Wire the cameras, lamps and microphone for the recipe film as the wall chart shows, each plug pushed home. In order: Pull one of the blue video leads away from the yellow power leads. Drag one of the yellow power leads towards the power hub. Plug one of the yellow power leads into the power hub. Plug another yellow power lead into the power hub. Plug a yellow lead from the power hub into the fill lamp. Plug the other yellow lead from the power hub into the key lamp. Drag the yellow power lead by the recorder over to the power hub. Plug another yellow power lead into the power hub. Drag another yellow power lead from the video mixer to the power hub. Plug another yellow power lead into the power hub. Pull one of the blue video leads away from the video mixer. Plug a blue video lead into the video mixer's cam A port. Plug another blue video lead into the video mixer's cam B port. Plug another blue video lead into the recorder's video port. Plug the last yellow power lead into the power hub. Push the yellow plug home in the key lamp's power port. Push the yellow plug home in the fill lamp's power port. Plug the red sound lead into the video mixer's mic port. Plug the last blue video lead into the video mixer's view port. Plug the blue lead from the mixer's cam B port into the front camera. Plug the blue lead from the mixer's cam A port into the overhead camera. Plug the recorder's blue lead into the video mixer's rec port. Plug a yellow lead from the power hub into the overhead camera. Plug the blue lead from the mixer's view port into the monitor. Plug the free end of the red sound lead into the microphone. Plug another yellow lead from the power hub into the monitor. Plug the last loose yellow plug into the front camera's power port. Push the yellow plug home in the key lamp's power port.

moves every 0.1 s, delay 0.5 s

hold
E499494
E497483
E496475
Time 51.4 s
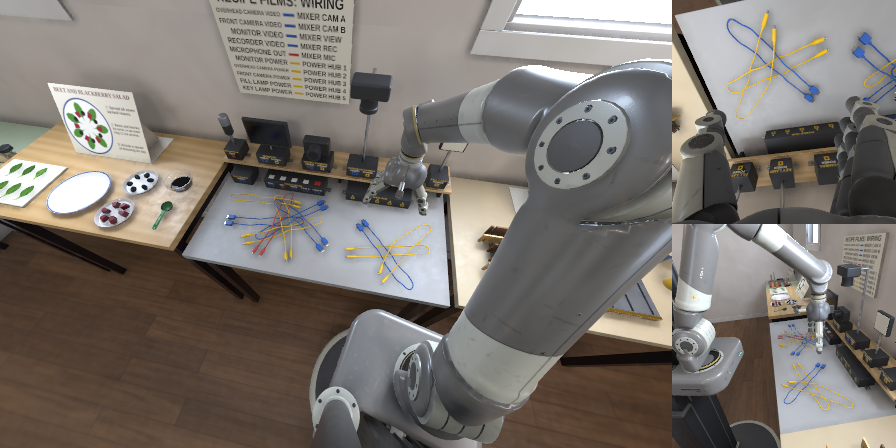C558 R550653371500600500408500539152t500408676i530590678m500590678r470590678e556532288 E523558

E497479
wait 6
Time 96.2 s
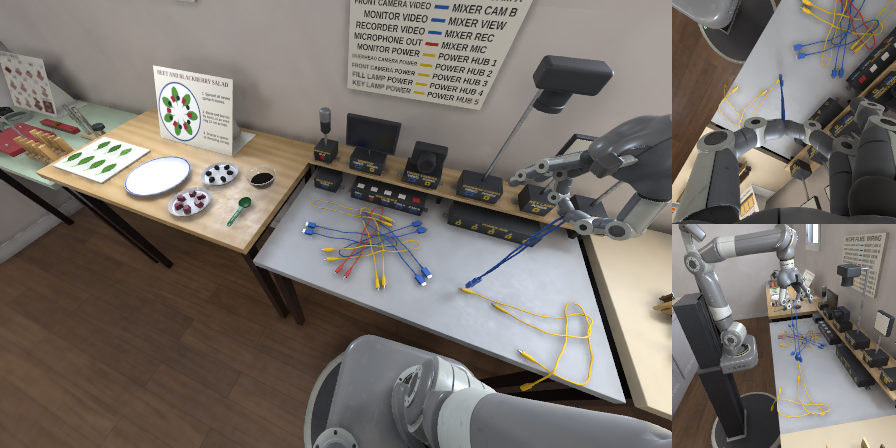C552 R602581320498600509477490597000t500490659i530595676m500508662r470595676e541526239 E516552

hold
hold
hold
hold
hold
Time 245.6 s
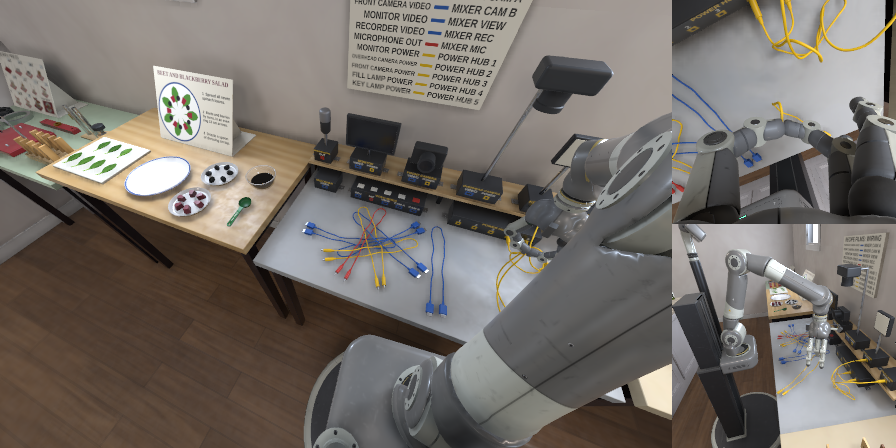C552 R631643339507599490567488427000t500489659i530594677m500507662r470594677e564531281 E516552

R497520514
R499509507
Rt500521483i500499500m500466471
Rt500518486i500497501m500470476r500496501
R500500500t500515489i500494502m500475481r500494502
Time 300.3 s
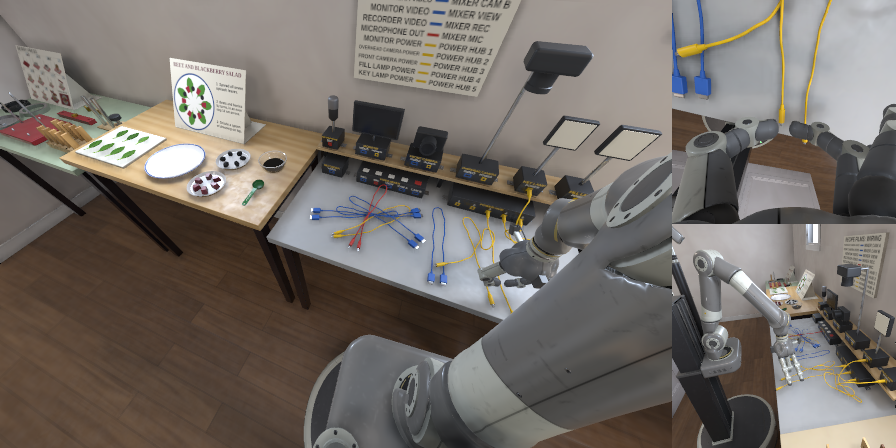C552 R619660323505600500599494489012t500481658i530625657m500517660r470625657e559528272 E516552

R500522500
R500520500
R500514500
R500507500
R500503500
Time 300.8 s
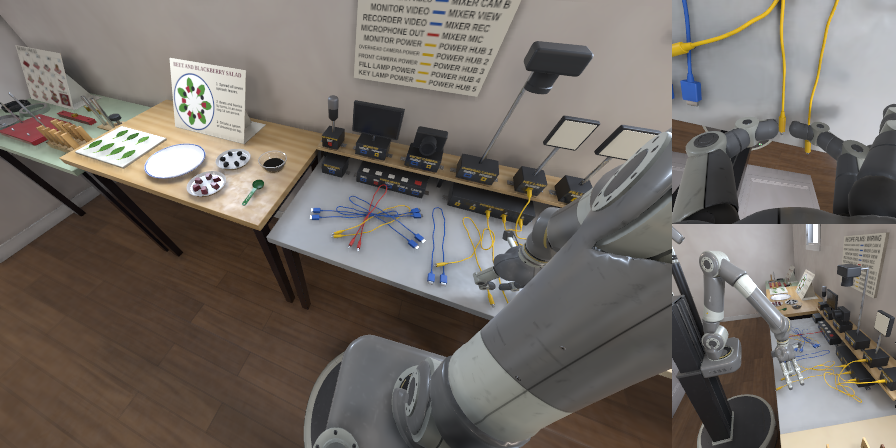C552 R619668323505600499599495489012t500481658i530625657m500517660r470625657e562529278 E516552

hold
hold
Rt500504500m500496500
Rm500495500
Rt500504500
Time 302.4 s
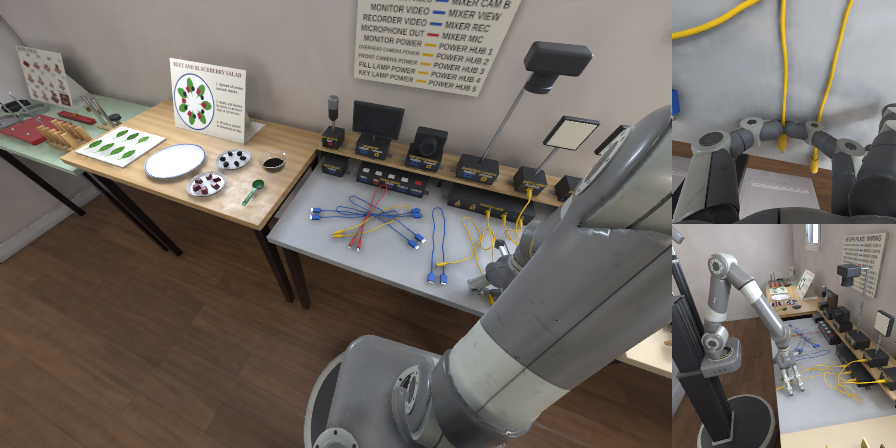C552 R619677323505600500599495489000t500486658i530622659m500510660r470624658e565532285 E516552

R500489500i500497502m500493496r500499500
Rt500505498i500497502m500492496r500497502
R500499500t500505497m500491495r500498501
Rt500506497i500498502r500497502
Rt500507496m500490494r500497502
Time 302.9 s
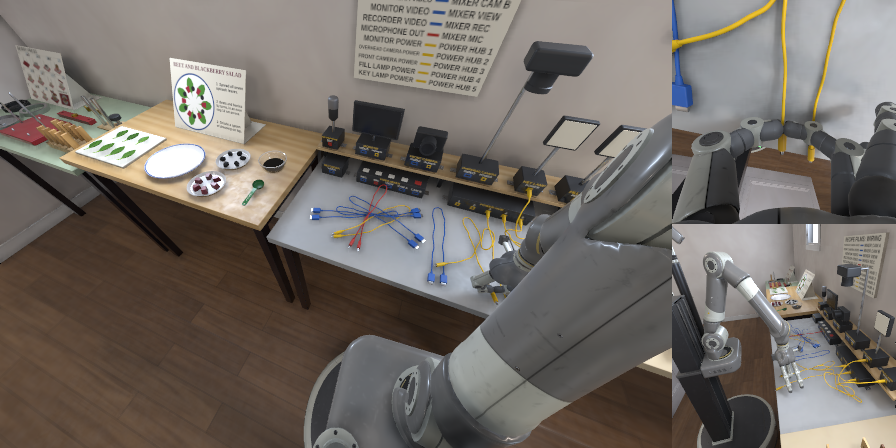C552 R619671323506600500599494489000t500487658i530618662m500509660r470618663e563530281 E516552

R500498500
R500491500i500498501m500488493
R500483499t500508496i500498501r500498502
R499471498t500508495i500498501m500487492r500498502
R498463496500499500500
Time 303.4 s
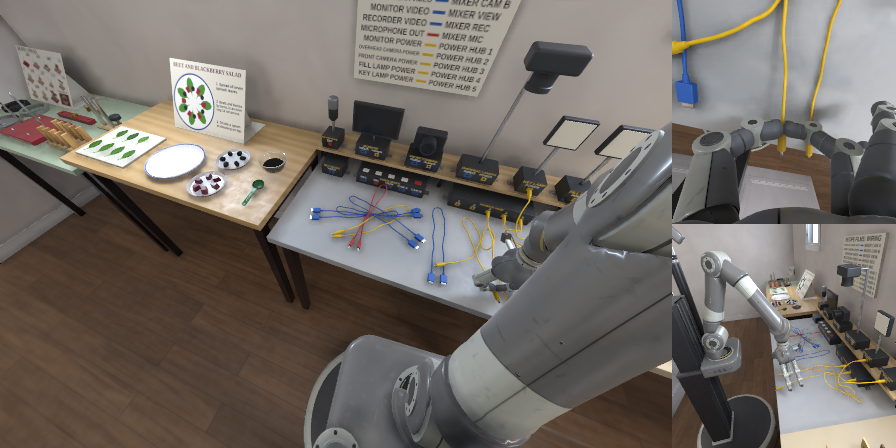C552 R619669323506600500599494489000t500487658i530615665m500508660r470616664e562530279 E516552

R497466494500496500500t500509495i500498501m500485491r500498501
R496474494500492500500
R495486497500486500500t500510494i500498502m500484490r500498501
R495496500500480500500t500511494i500498501m500483489r500498501
R497500504500474500500
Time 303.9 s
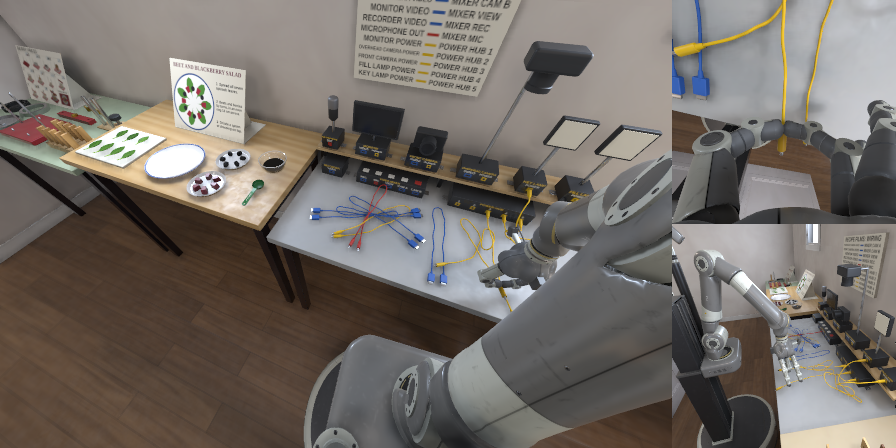C552 R618659322506600500599494489000t500487658i530612667m500509660r470613667e559528272 E516552

R498500509501469500500t500512493i500498501m500481488r500498501
R498500513502465501500
R499500516502462501500t500512492i500498501m500479486r500498501
R500500520502460501500
R501500523502459501500t500514491i500498502m500478485r500498502
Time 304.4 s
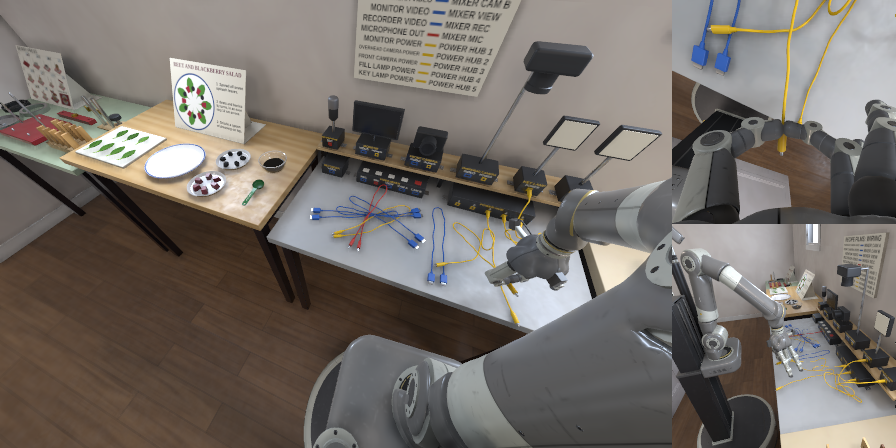C552 R616650321506600502598494516000t500488658i530609669m500509660r470610668e554526261 E516552

R503500527502459501500
R505500532502459502500i500498501m500477484r500498502
R507500535501459502500
R507500537501459502500t500515490i500498501m500475483
R508500540501459502500
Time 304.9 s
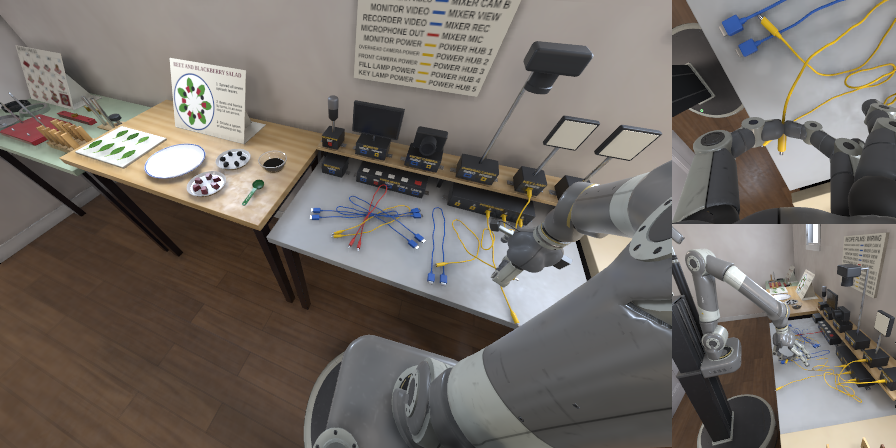C552 R615650330501600508563493577000t500488658i530606670m500509661r470607670e556526265 E516552

R510500544501459502500t500516489i500498501m500474481
R511501548501459502500
R512501550501460502500t500518488i500497501m500473480r500499500
R512500548500464502500
R511500545500468502500i500498501m500472478r500498501
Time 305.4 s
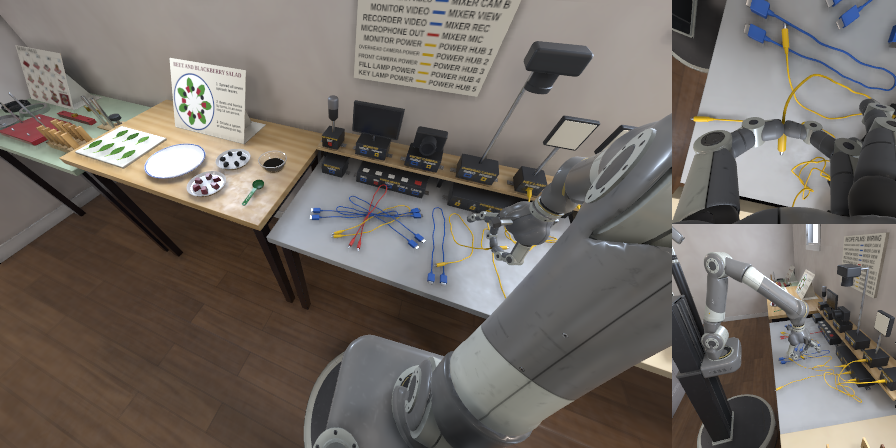C552 R618650349490599506489493599000t500488658i530605671m500508661r470605671e564531281 E516552

R510501540500473501500t500519487m500471478r500496502
R509503535500479500500i500498501m500470477r500495502
R508514529500486500500
R507527522500491500500t500520486i500498501m500469476r500497501
R505537514501495500500t500520485i500498502m500468475
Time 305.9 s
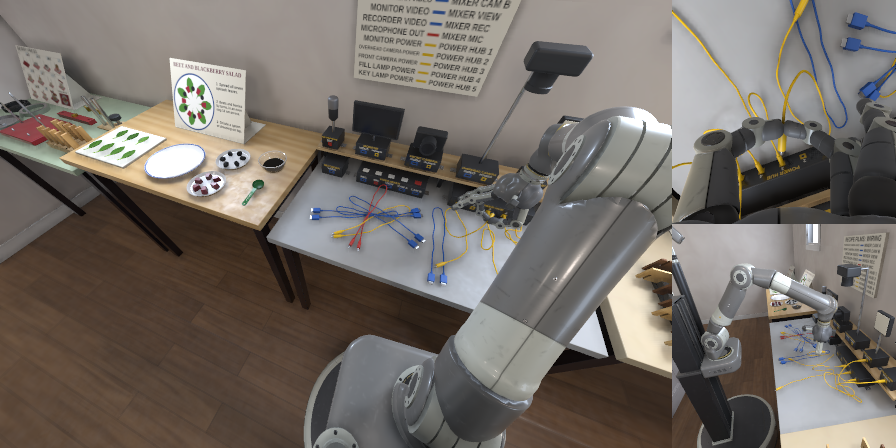C552 R624650375484599496424490565000t500488658i530601673m500509661r470604672e578544303 E516552

R502540508
R501532503t500521484i500497501m500467473r500498501
R501522500
R500510499t500522484i500498501m500466472r500497502
R500503499
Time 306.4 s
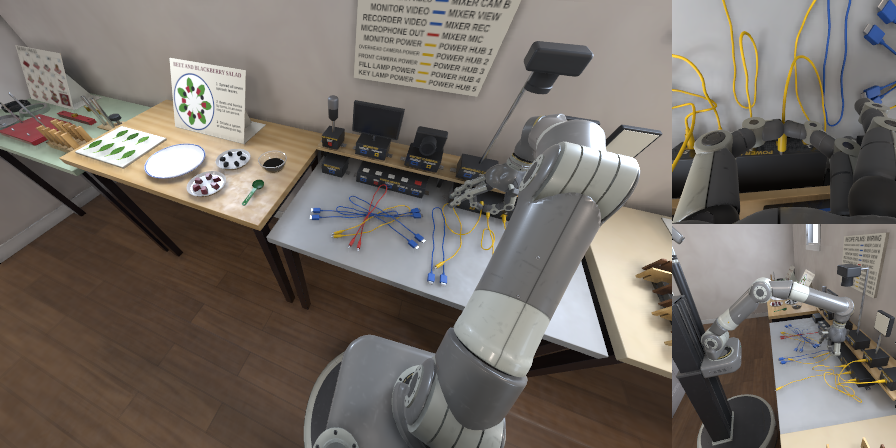C552 R629658391485598490408490538000t500488659i530599674m500509661r470599674e587561318 E516552

hold
hold
Ri500498500r500499500
hold
R501499501500499500500
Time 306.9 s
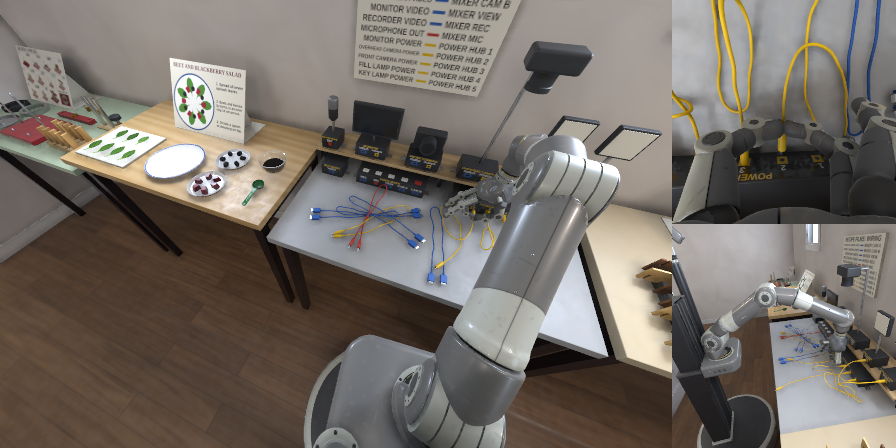C552 R629671393485598491408490537000t500488659i530596675m500509661r470596675e589568322 E516552

R501499502500498500500
R502500503500497500500
R502500503500497500500
R502499503500497500500
R502500504
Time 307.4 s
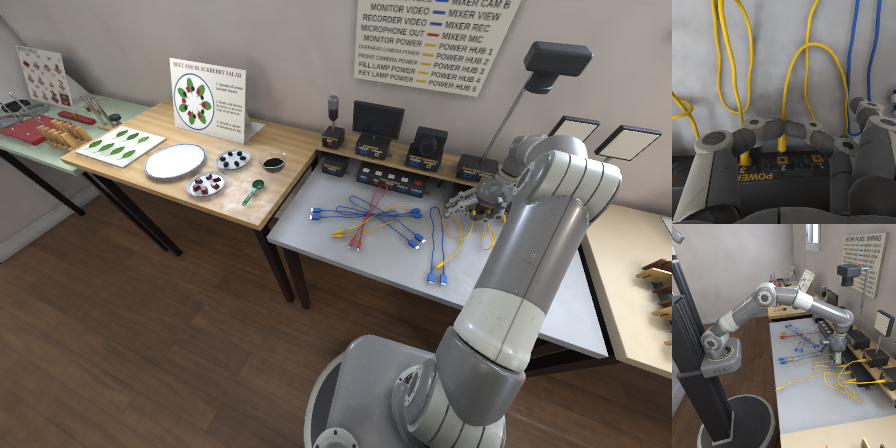C552 R629671393485599491408490537000t500488659i530594676m500509661r470594676e589567322 E516552

R502502504500499500500
R501504504
R500505504
R500504504
R501503503
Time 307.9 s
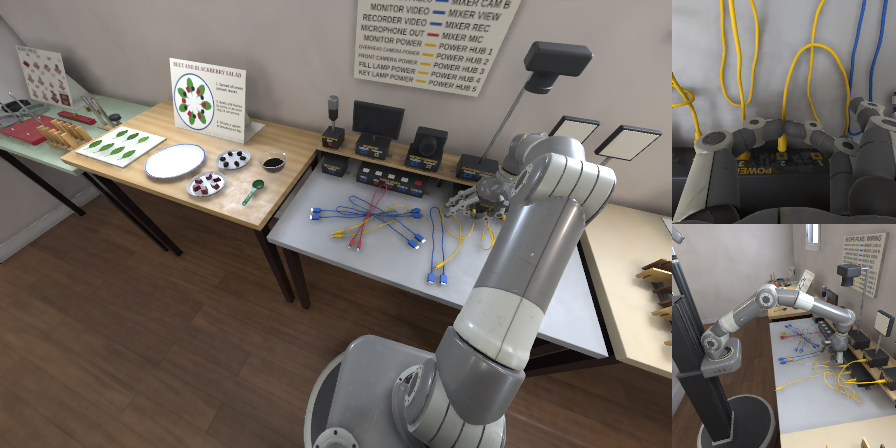C552 R630671394486599490406490532000t500488659i530594676m500509661r470594676e590569323 E516552

R501501503500499499500
R501500504500498499500
R500499505500497500500
R500498505500496500500
R500497506500495500500
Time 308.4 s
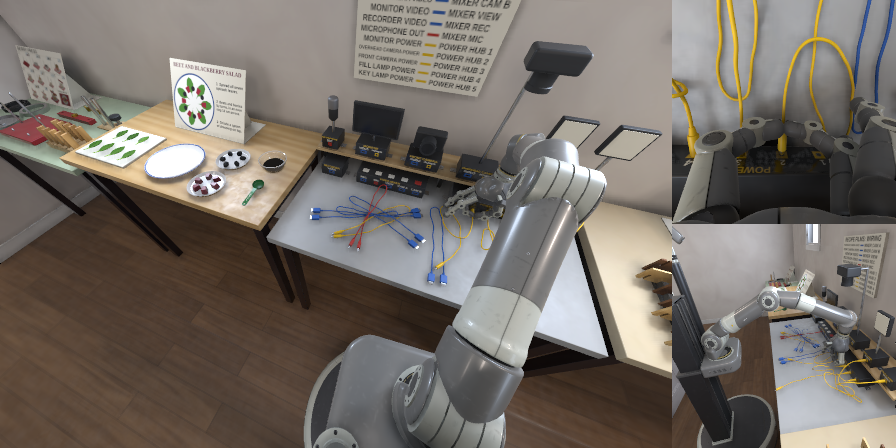C552 R631673397486598490406490532000t500488659i530594676m500509661r470594676e591572324 E516552

R499497507500496500500
R499497508501497500500
R499498509501498500500
R499498509
R499498509
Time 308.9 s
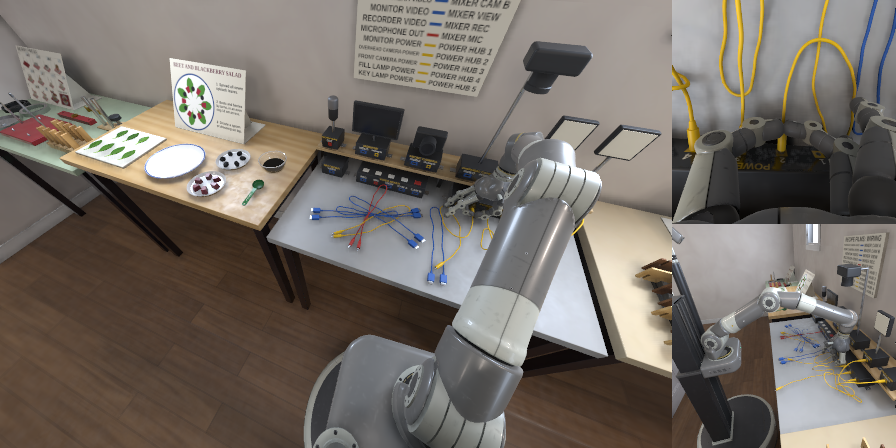C552 R631672398487599489404490527000t500488659i530594676m500508662r470594676e591573326 E516552

R500498508
R501498509t500523482m500466470
R501498510
R502498511
R502498512
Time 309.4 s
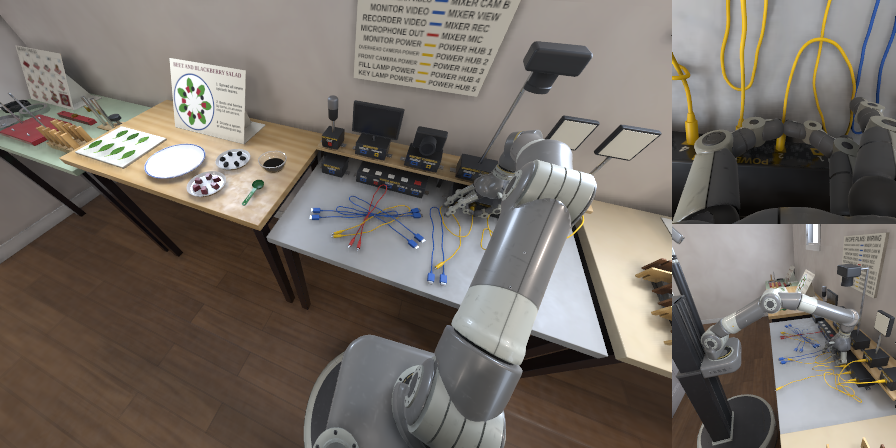C552 R631672399487598488404490525000t500488659i530594676m500508662r470594676e591575326 E516552

hold
hold
R501498510
R500498508
R499498505
